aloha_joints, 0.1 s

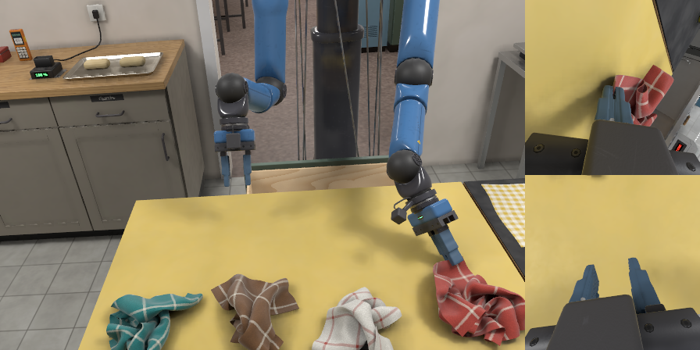R joints 17 5 115 8 -91 -15, 536 -322 921, 50 0 -87, 0 -100 0, 40. L joints -17 34 46 -44 -52 156, 737 143 821, 64 37 -67, 58 33 74, 2. Torso joints 681. Base. Camera 1492 -210 1547, -84 -4 -54, -1 100 -7
[-0.295, 0.588, 0.806, -0.760, -0.912, 2.719, 0.02, 0.298, 0.083, 2.014, 0.145, -1.591, -0.255, 0.43, 0.681, 0.000, 0.000, 0.000]

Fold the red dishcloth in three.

[-0.296, 0.569, 0.865, -0.740, -0.941, 2.687, 0.00, 0.298, 0.083, 2.015, 0.145, -1.592, -0.255, 0.43, 0.681, 0.000, 0.000, 0.000]
